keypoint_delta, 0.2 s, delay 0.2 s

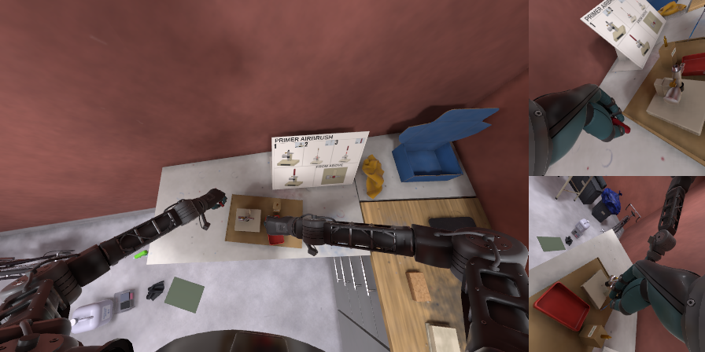R 39 794 110, -6 92 39, -99 -1 -12, 0, tips 15 41 124, 24 56 125, 6 50 125, -10 42 61. L -201 877 206, 1 100 0, -57 1 -82, 5, tips 15 -37 124, 24 -57 125, 6 -57 125, -11 -43 56. Base. Head 6 69. Camera 971, 0 93 36, 100 0 0

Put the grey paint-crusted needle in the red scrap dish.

R524569468488480539480480534t500503499i499498499m500500500r500500501 L500500500502500505496500496t501488496i498506498m500505497r500500500 B500500500
